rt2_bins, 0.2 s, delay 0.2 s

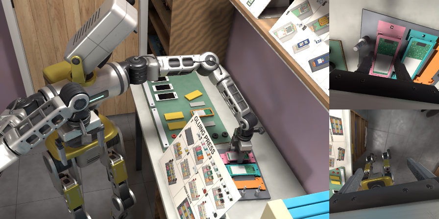R 307 -149 419, 0 0 -100, 0 -100 0, 110. L 406 525 39, 0 0 -100, 85 -53 0, 49. Base. Camera 978 -427 1211, -57 49 -66, 62 78 5

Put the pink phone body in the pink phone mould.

0 128 128 128 128 128 128 0 128 128 125 128 128 128 161 128 128 128
